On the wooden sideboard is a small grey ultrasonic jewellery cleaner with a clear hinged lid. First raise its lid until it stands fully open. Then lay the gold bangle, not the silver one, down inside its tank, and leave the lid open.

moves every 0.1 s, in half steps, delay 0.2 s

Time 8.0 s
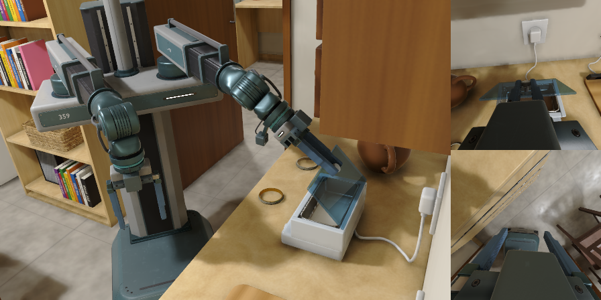C530 R441643422500600500404500473080e430580444 L549619425569562461451500413019e497580472

hold
hold
hold
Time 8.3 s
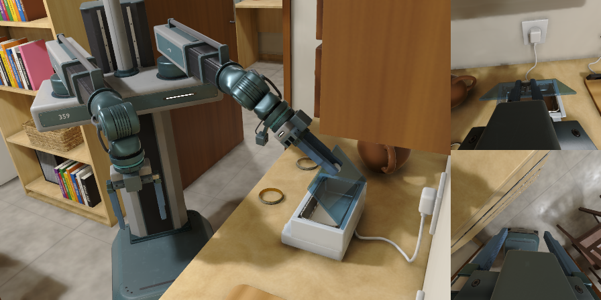C530 R441643422500600500404500473080e430580444 L549619425569562461451500413019e497580472

hold
hold
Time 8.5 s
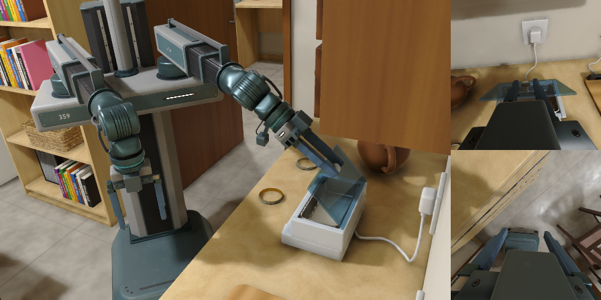C530 R442643422500600500404500473080e430580444 L549620424569562461451500413030e497580472

hold
L485484510495502492500
L474472517491502488500
L460470525491500488500
